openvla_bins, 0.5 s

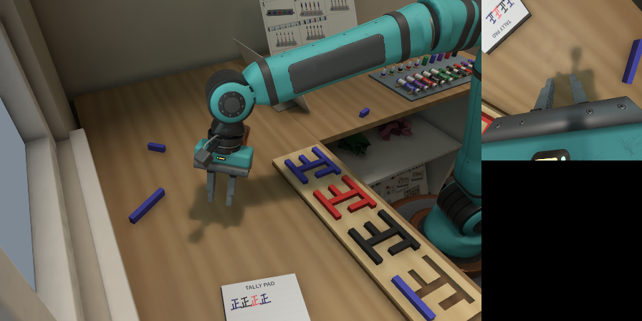R -43 78 752, -10 88 47, -97 -18 14, 30. Base. Camera 644, -1 -75 -66

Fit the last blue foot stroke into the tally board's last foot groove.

45 107 163 114 159 152 69 128 128 128
